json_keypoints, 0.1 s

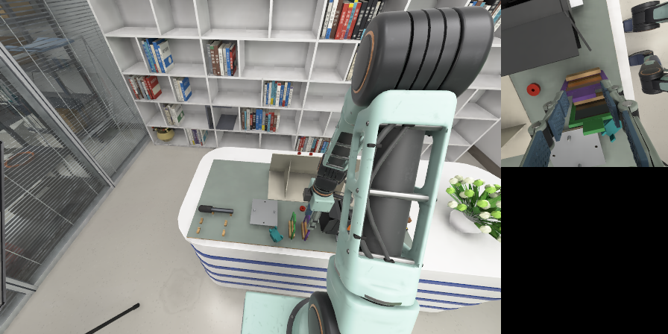R 393 -45 125, -1 0 -100, -100 -1 1, 50. Base. Camera 1 144 787, 69 7 -72, 11 -99 0
{"arm": {"points": [393.3, -44.3, 245.0, 427.6, -44.5, 124.8, 357.5, -44.9, 125.2]}, "base": [0.0, 0.0, 0.000]}

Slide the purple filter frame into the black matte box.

{"arm": {"points": [393.2, -44.4, 240.7, 427.9, -44.6, 120.6, 357.7, -45.0, 120.8]}, "base": [-0.1, -0.1, 0.000]}
